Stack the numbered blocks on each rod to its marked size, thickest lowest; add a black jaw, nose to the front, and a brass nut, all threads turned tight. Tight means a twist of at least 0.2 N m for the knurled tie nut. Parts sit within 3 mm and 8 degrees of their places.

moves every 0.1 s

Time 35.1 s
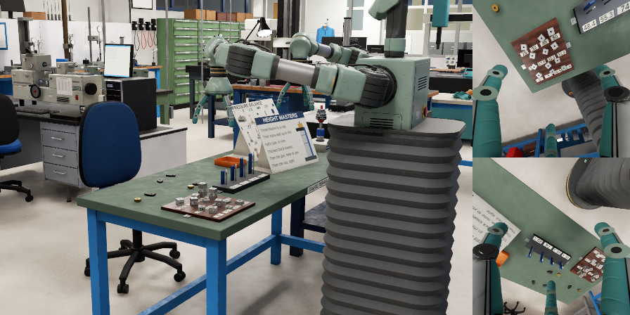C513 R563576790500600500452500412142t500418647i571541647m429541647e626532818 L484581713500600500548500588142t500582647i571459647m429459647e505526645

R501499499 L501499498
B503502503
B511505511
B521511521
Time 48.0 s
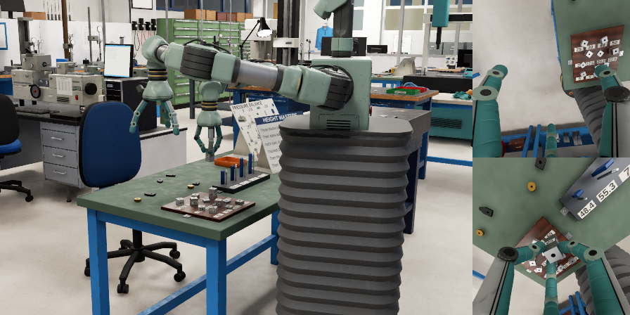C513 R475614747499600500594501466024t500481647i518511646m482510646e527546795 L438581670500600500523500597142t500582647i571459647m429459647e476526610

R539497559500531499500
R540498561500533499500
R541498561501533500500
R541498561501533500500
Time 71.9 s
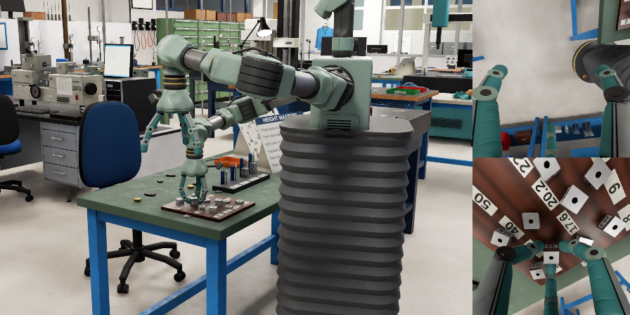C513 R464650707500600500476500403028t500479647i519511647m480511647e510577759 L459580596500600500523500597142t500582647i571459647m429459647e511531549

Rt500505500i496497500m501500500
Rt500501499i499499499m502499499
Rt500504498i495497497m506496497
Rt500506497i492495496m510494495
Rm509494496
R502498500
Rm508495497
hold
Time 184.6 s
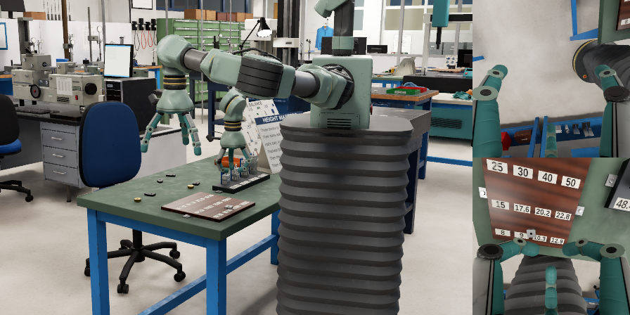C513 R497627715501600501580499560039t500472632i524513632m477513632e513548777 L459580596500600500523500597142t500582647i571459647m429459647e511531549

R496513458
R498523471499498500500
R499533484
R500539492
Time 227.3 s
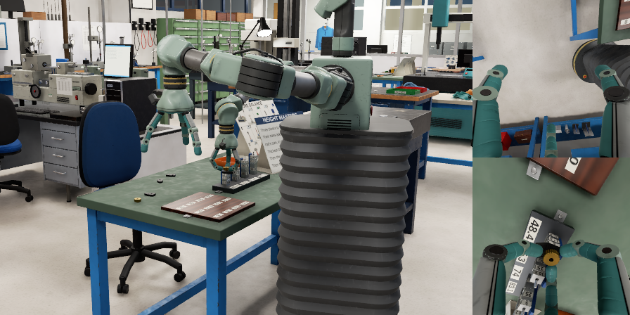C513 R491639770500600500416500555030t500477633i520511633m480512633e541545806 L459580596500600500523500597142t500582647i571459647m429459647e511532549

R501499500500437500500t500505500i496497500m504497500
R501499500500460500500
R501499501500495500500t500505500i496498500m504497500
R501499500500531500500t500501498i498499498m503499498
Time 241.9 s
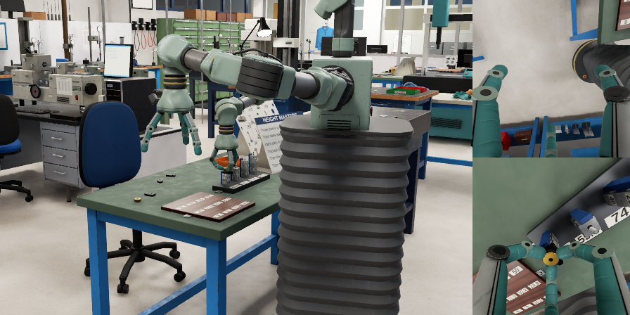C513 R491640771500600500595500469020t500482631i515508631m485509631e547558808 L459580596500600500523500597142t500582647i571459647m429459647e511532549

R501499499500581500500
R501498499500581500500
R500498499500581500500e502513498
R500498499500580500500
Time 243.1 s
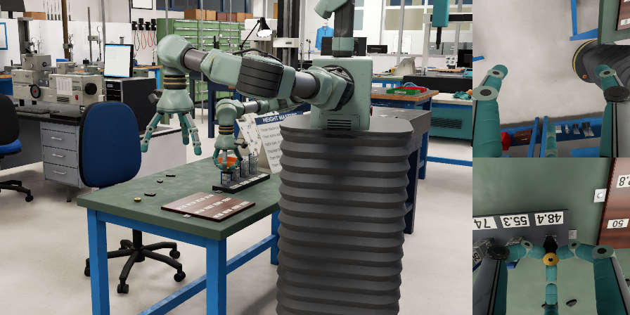C513 R491639770500600500406500465021t500481632i515508632m484510632e551573806 L459580596500600500523500597142t500582647i571459647m429459647e511532549

Rt500497500i502502500m498501500
Ri502501499m498501499
hold
Ri502501500
Rt500499500m499500501
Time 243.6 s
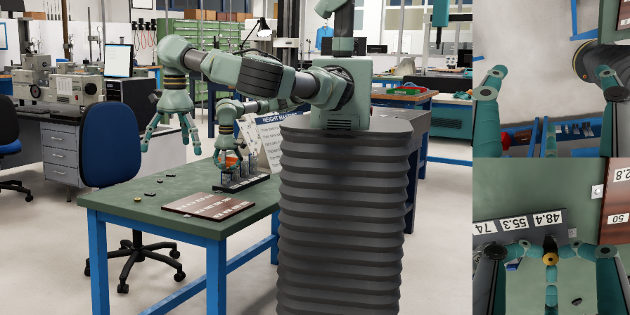C513 R491639770500600500405500469026t500478632i518510631m482511631e551574806 L459580596500600500523500597142t500582647i571459647m429459647e511532549

R501499501500496501500t500498500i503502501m498501501
R501499501500477501500t500498501
R501499501500455500500m498501501
R501499500500437500500
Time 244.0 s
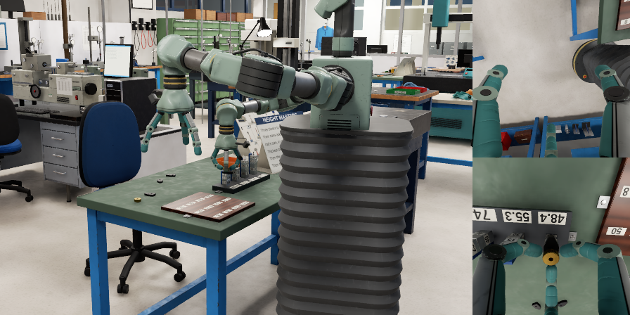C513 R491639771500600500418500443031t500476633i520511632m480512632e551572806 L459580596500600500523500597142t500582647i571459647m429459647e511532549

R501499500500429500500e492482502
R501499500500426500500
R501498500500425500500
R502498500500425500500
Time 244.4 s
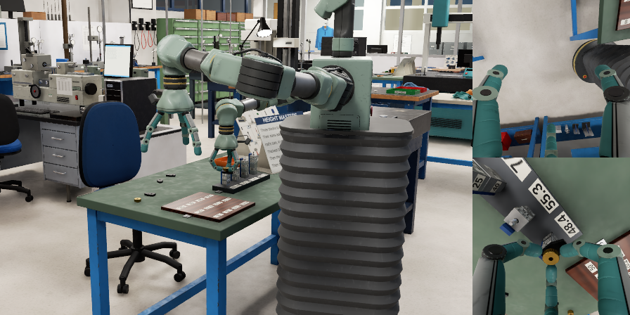C513 R491639770500600500485500401031t500476633i520512632m480512633e550567807 L459580596500600500523500597142t500582647i571459647m429459647e511532549

R502498500500425500500
R501499500500425500500
R501499500500425500500
R501499500500424500500
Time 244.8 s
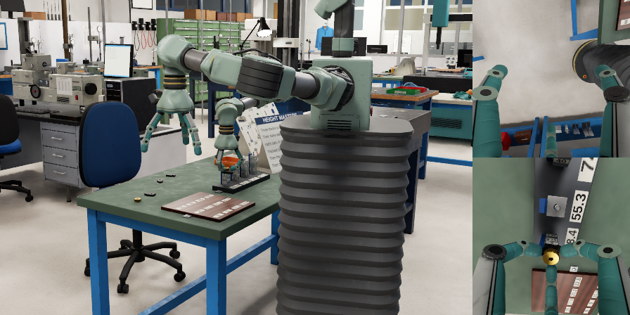C513 R491639770500600500562500422031t500476633i520512632m480512633e548562808 L459580596500600500523500597142t500582647i571459647m429459647e511532549

R501499500500424500500
R501498500500424500500
R501499500500425500500
R501499500500425500500e492484498
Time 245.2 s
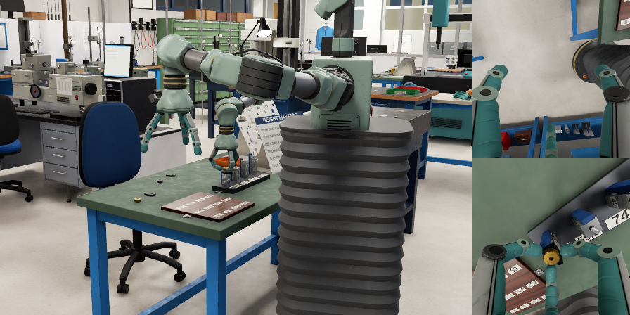C513 R491639770500600500599500484031t500476633i520512632m480512633e547558808 L459580596500600500523500597142t500582647i571459647m429459647e511532549

R501499500500425500500
R501498501500425500500
R501498501500425500500
R501499501500424500500
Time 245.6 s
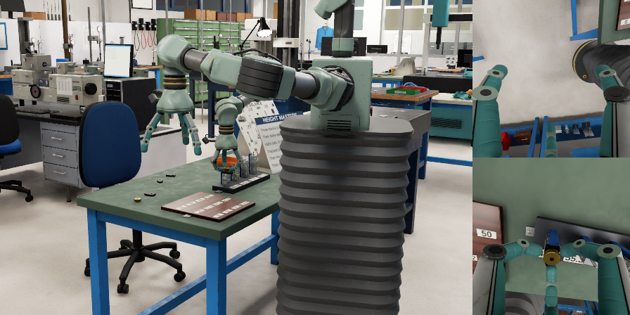C513 R491639770500600500572500569031t500476633i520512632m480512633e545553807 L459580596500600500523500597142t500582647i571459647m429459647e511532549

R501499500500424500500
R501499500500424500500
R502499500500425500500
R501498500500425500500
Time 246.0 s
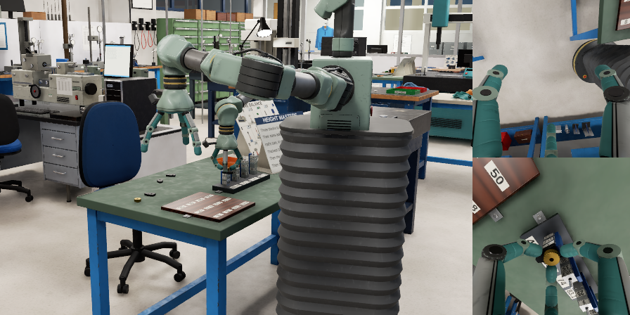C513 R491640770500600500497500600031t500476633i520512632m480512633e543549807 L459580596500600500523500597142t500582647i571459647m429459647e511532549

R501499500500425500500
R501498500500425500500
R501499501500424500500
R501499501500424500500
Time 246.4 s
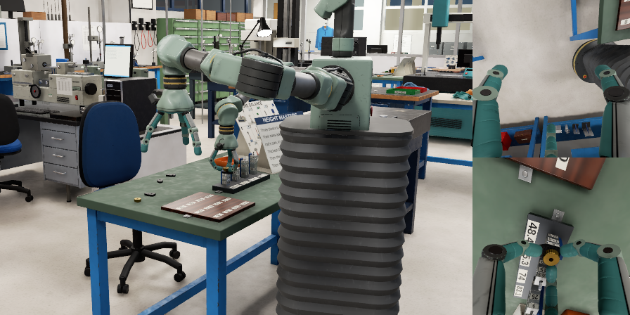C513 R491639771500600500424500565031t500476633i520512632m480512633e542546806 L459580596500600500523500597142t500582647i571459647m429459647e511532549

R501499503500428500500t500505500i497498501m503498500e492487494 Le497500502
R500499504500449500500t500506500i492495501m504497500
R500498504i496498500m504497500
R500499503500490500500t500499500i495497500m504497500
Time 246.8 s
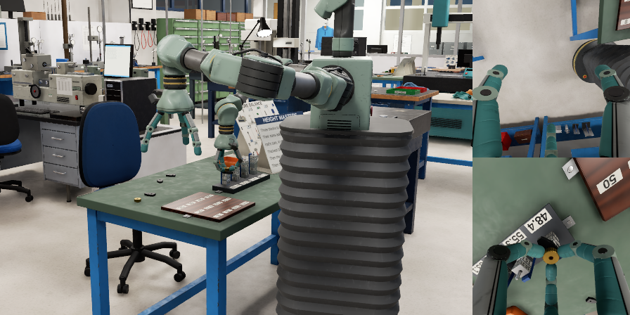C513 R490639771500600500401500516023t500480633i517510634m483510633e540542805 L459580596500600500523500597142t500582647i571459647m429459647e511532549

R501499503500503500500i500500499m504498500
R502499502500524500500t500500499i498499499m501500500
R504499502500547500500t500509495i488494492m509495493
R505499501500563500500t500517489i478488482m518490484
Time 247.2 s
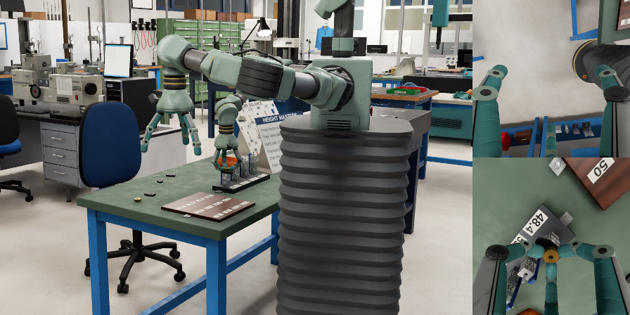C513 R491639772500600500410500543019t500480632i516509633m487508631e541543805 L459580596500600500523500597142t500582647i571459647m429459647e511532549

R505499501500571500500t500518488i476487479m520488482
R505499499500574500500t500518487i475485477m519488482
R505498498500575500500
R504498498500575500500t500517488i476485478m519489483
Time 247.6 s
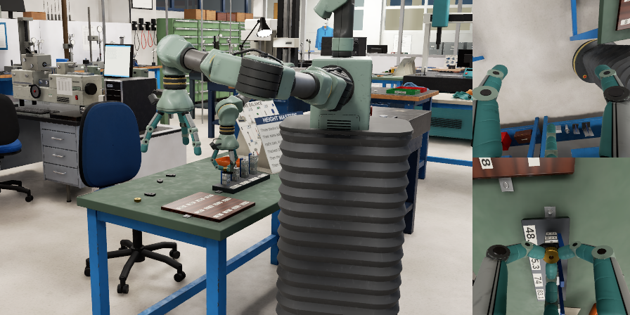C513 R491640771500600501469500595018t500482632i515510632m488507630e543547806 L459580596500600500523500597142t500582647i571459647m429459647e511532549

R504498497500575500500t500517489i477485480m519489484
R503498497500575500500t500516489i478485480m518489484
R503498496500575501500i478485481m517490485
R502498496500575501500t500515490i479486482m517490486
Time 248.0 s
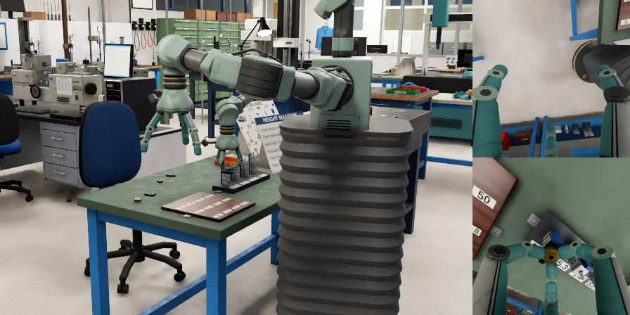C513 R492640771501600500549499587018t500482632i515510632m488507630e544551807 L459580596500600500523500597142t500582647i571459647m429459647e511532549

R501498496500575501500m516490486e502512500
R500498496500575501500m516490487e501513499
R500498496500575500500e499512498
R499498497500575500500t500514490m516491487
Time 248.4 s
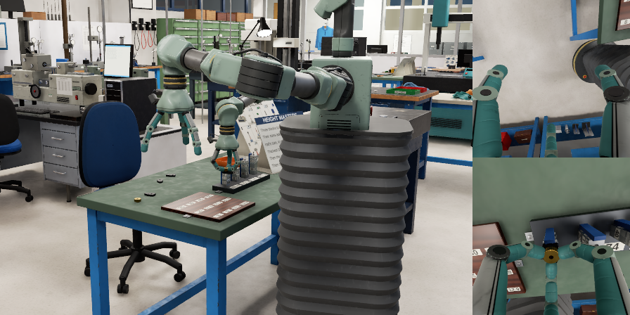C513 R492640770500600500594500533018t500482632i515510632m488507630e546555807 L459580596500600500523500597142t500582647i571459647m429459647e511532549

R499498497500575500500i480486482
R498498498500575501500i480486483
R498498498500575501500t500514491m515491488
R497498499500575501500
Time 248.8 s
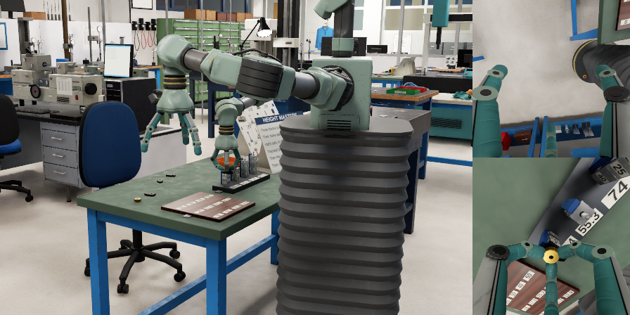C513 R491640770500600500588500453018t500481632i516509632m488507630e547560807 L459580596500600500523500597142t500582647i571459647m429459647e511532549

R497498500500575500500
R497498501500575500500
R498498501500575500500t500513491i481488484m513492489
R498498502500575500500t500514491i480487483m514491488
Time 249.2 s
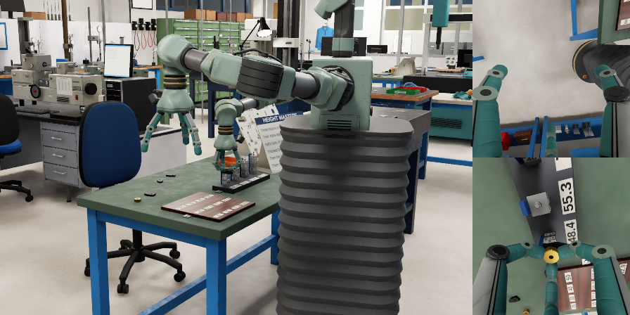C513 R490640770500600500515500401018t500481632i516509632m488508630e548565807 L459580596500600500523500597142t500582647i571459647m429459647e511532549

R499498503500574500500t500515490i479487482e501512497
R499498503500567500500m515490488
R500498503501560500500
R500498502500555500500
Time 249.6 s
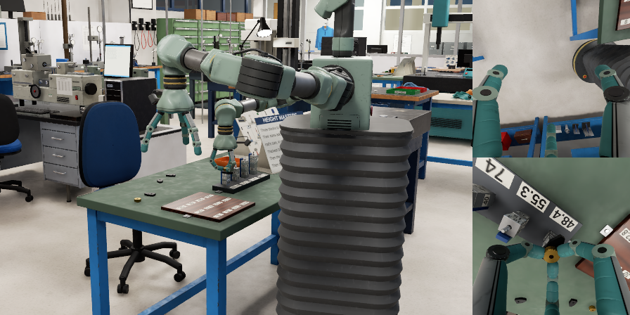C513 R489640771500600500445500416018t500481632i518507633m490509630e549568807 L459580596500600500523500597142t500582647i571459647m429459647e511532549

R501498502500553500500
R502498502500552500500i476490482m511488489
R502498502500549500500
R502498501500535500500t500514490i474494482m509485488
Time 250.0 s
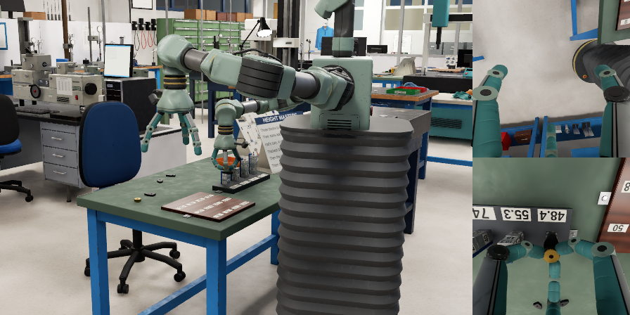C513 R490640771500600500410500457019t500481632i520504632m492511630e551572806 L459580596500600500523500597142t500582647i571459647m429459647e511532549

R501498501500520500500
Rt500514491i474496483m508484489
hold
Ri474497483m507483489
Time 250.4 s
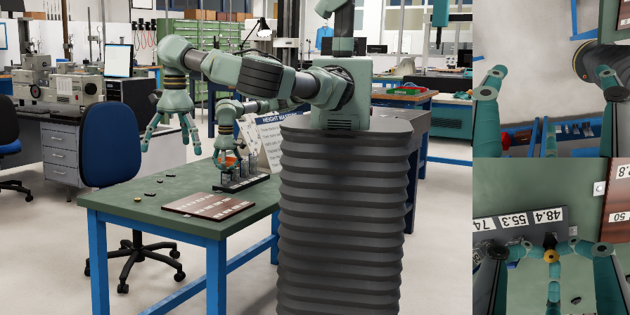C513 R490640771499600500405499468019t500481632i520504632m492511630e551573806 L459580596500600500523500597142t500582647i571459647m429459647e511532549

hold
Rt500507496i486496493m505492495
Rt500500499i500499500m501500500
Rt500498500i501500500m499501500
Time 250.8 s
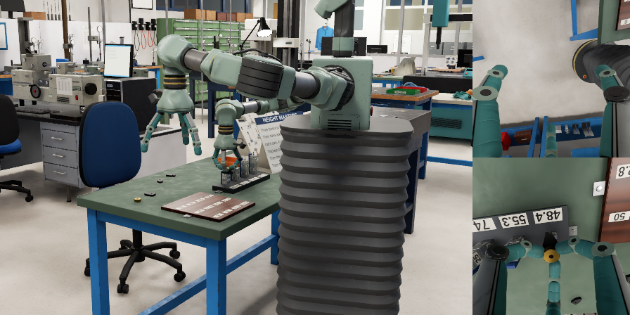C513 R490640771499600500405500468021t500480632i521504633m492511631e551573806 L459580596500600500523500597142t500582647i571459647m429459647e511532549

Rt500497500i502502500m497501500
Rt500497500i502503499m496502500
Rt500493501i504506499m489504501
Rt500492500i506508499m488503501
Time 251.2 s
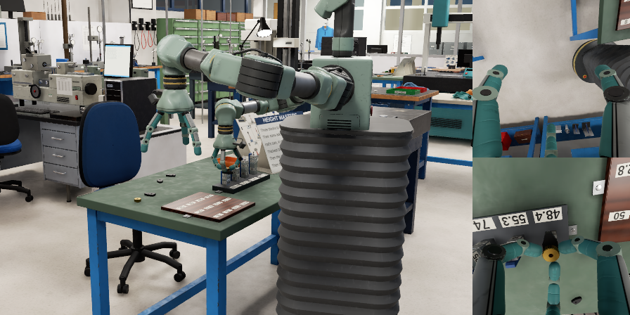C513 R489640772500600500405500468032t500474633i525508632m485514631e551573806 L459580596500600500523500597142t500582647i571459647m429459647e511532549

Rt500495500i502507500m489502501
R502499500i500505500m493500501
Rt500501500i498502500
hold
hold
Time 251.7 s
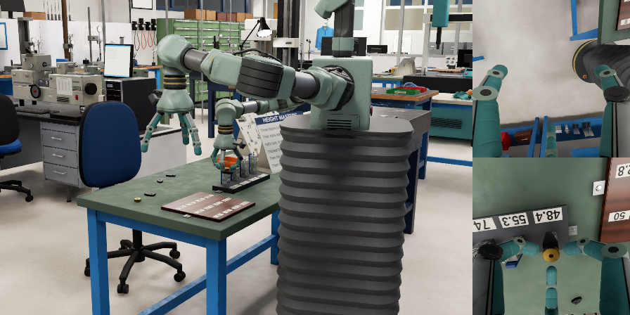C513 R490640772500600500405500468041t500472633i525514632m476514632e551573806 L459580596500600500523500597142t500582647i571459647m429459647e511532549

R501496500
R501489500500498500500
R501485500500493500500
R501484500500487500500
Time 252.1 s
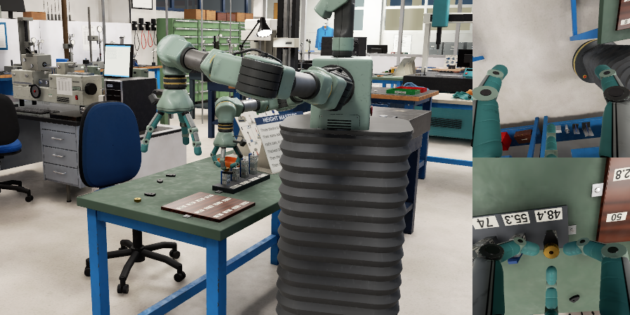C513 R490637772500600500407500464041t500472633i525514632m476514632e551572806 L459580596500600500523500597142t500582647i571459647m429459647e511532549

R501484500500479500500
R501484500500472500500
R501484500500469500500
R501485500500470500500
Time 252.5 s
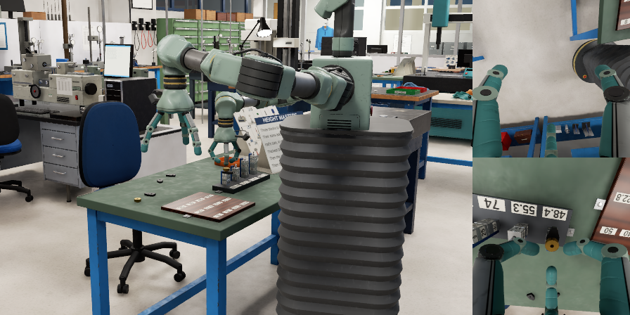C513 R490632772500600500421500439041t500472633i525514632m476514632e551568807 L459580596500600500523500597142t500582647i571459647m429459647e511532549

R501487500500474500500
R502490500500480500500
R501492500500487500500
R501495500500493500500
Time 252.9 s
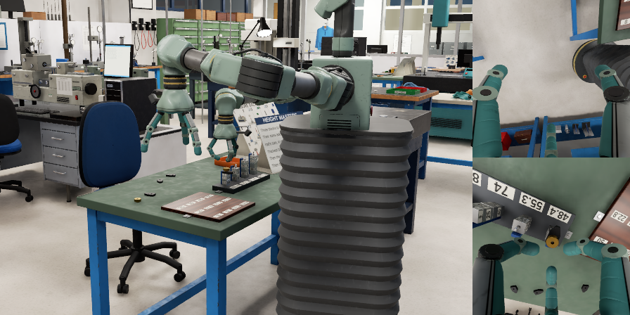C513 R490629771500600500436500423041t500472633i525514632m476514632e550565808 L459580596500600500523500597142t500582647i571459647m429459647e511532549

R501497501
hold
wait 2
B500500501
B502503508
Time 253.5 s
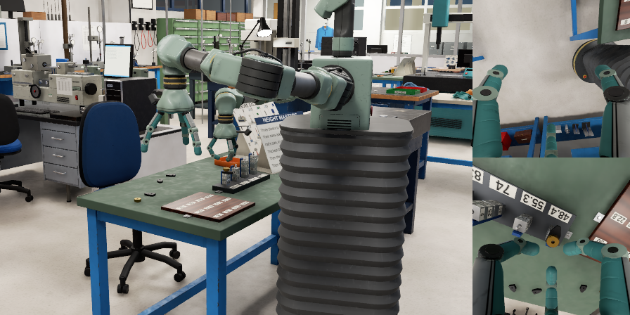C513 R490629772500600500437500422041t500472633i525514632m476514632e550564808 L459580596500600500523500597142t500582647i571459647m429459647e511532549

B504509520
R500499498 B507516535
B509523548
B511528559
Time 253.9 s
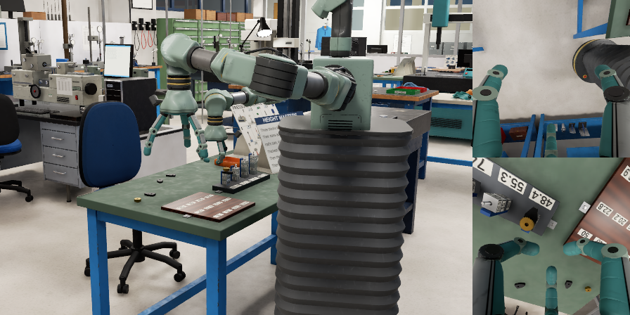C513 R480629761500600499443499418041t500472633i525514632m476514632e533564798 L463579584500600499516501599142t500582647i571459647m429459647e519532537

B513532567
B514534572
B513534573
B513533572
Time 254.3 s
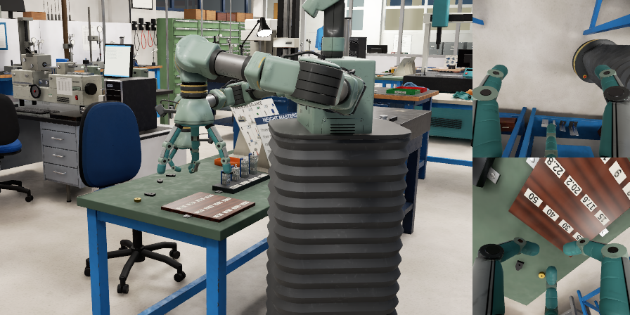C513 R456629724500600500461500408041t500472633i525514632m476514632e500564772 L474580546500600500496500600142t500582647i571459647m429459647e541532513

B512531568
B511528560
B509523549
B507517536
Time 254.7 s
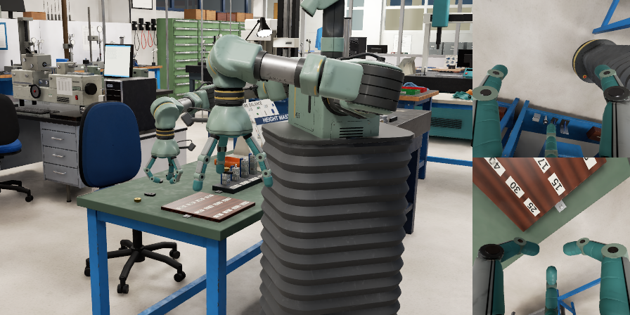C513 R440629683500600500481500402041t500472633i525514632m476514632e477564744 L495580513500600500475500597142t500582647i571459647m429459647e563532497

B505510522
hold
hold
hold
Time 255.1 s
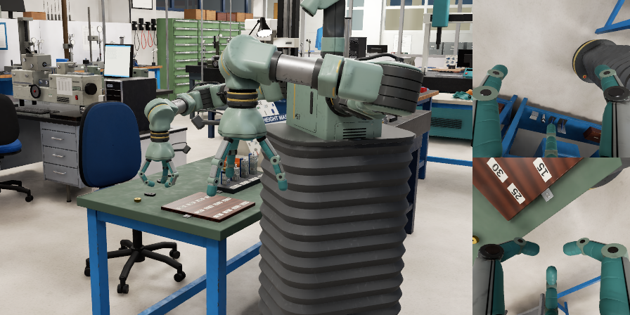C513 R438629675500600500484500401041t500472633i525514632m476514632e472564738 L500580508500600500472500596142t500582647i571459647m429459647e568532494

hold
hold
hold
hold
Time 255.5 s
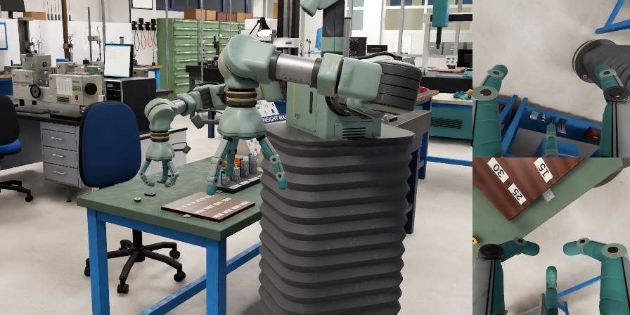C513 R438629676500600500484500401041t500472633i525514632m476514632e472564737 L500580508500600500472500596142t500582647i571459647m429459647e568532494

hold
hold
R499501508500502500500t500498500i501501500m498501500 L501498502
R496502516500503500500
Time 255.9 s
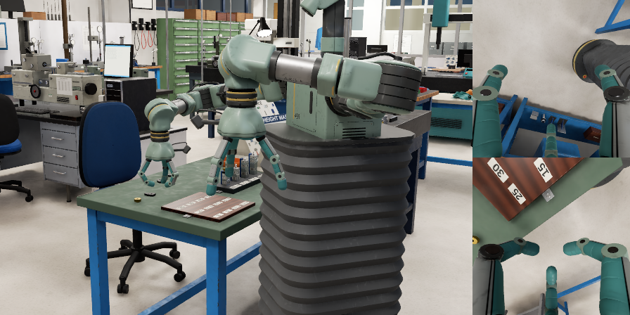C513 R438629676500600500484500401041t500472633i525514632m476514632e472564738 L500580508500600500472500596142t500582647i571459647m429459647e568532494

R493505526500506500500
R490507536500508500500m499500500
R487510547500511500500
R484512556500513500500
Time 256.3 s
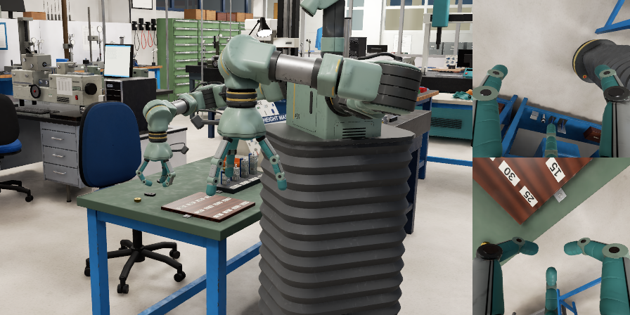C513 R435631686500600500476500403044t500470633i526515632m474515632e476564743 L500580508500600500472500596142t500582647i571459647m429459647e568532494

R483513561500514500500
R482513563500514500500
R482513564500515501500
R481513564500515501500
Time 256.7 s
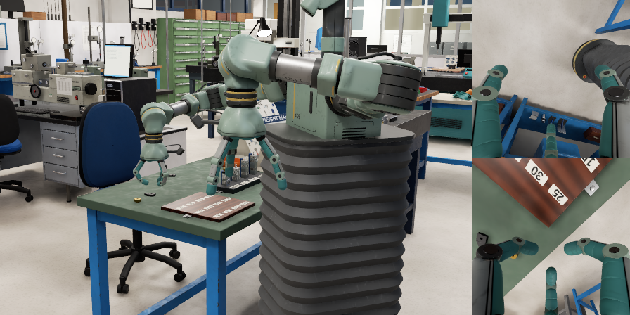C513 R429636705501600500461500408044t500470633i526515632m474515632e482564750 L500580508500600500472500596142t500582647i571459647m429459647e568532494

R481513565500515501500
R481514565500515500500
R482513564500515500500
R483513562501515500500
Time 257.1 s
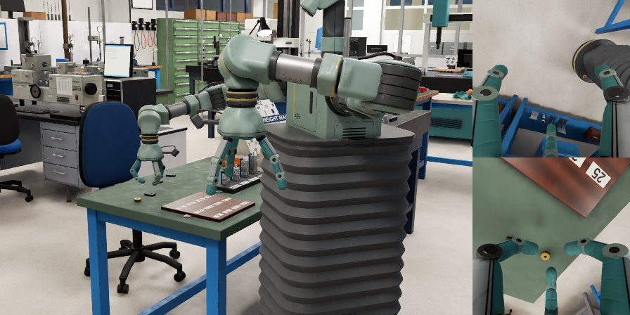C513 R423641726501600499446500416044t500470633i526515632m474515632e486565753 L500580508500600500472500596142t500582647i571459647m429459647e568532494

R484512558501513501500
R486511552500512501500
R488511543500510501500
R491511534500508500500
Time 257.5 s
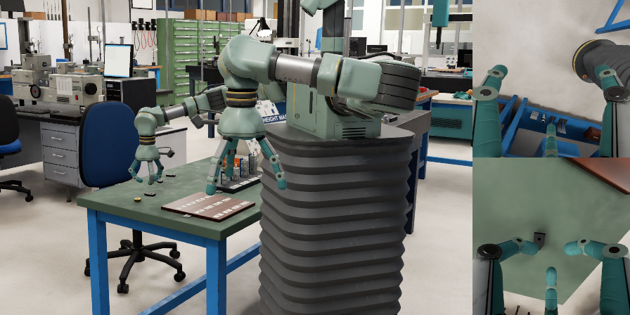C513 R418645742500600499436500423044t500470633i526515632m474515632e485567752 L500580508500600500472500596142t500582647i571459647m429459647e568532494

R494511523501506500500
R497510514
R499507507
hold
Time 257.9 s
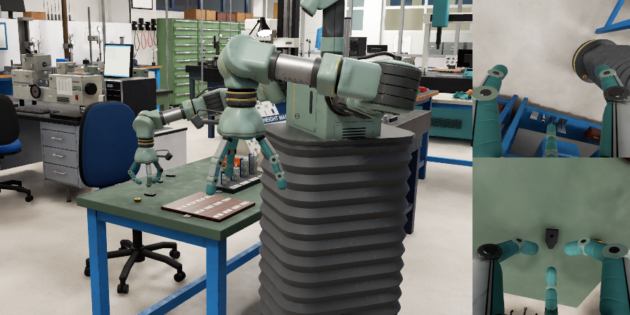C513 R416649749501600500431500427044t500470633i526515632m474515632e483569749 L500580508500600500472500596142t500582647i571459647m429459647e568532494

hold
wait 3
R501499499
R501498498
hold
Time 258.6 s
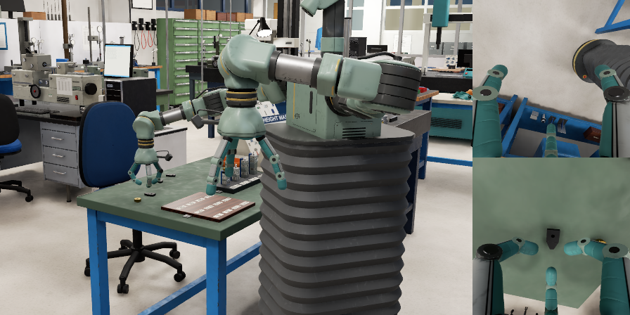C513 R416649750500600500431500427044t500470633i526515632m474515632e483569749 L500580508500600500472500596142t500582647i571459647m429459647e568532494

hold
hold
R503505499500504501500
R504512498500508501500
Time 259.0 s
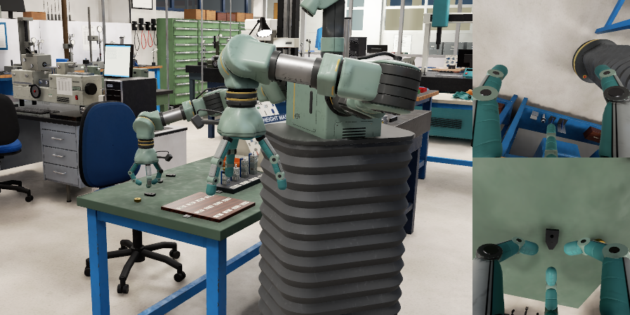C513 R416650749500600500430500429044t500470633i526515632m474515632e483569749 L500580508500600500472500596142t500582647i571459647m429459647e568532494

R505519498500508500500
R503521499
R502520499
R502517500
